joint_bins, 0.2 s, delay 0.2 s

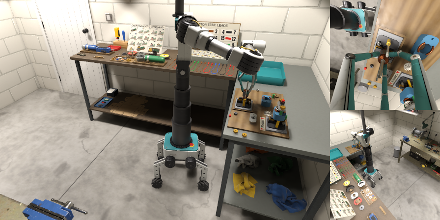R joints 74 41 -91 125 77 -94 111, 434 -120 960, -8 -10 -99, 90 -44 -3, 31, tips 0 -24 198, 16 9 198, -22 11 198. Torso joints 477. Base. Camera 22 -1445 1658, -9 83 -54, 100 9 -2

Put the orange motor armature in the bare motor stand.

128 128 128 128 128 128 128 23 128 128 128 129 127 128 129 128 128 128 128 128 128
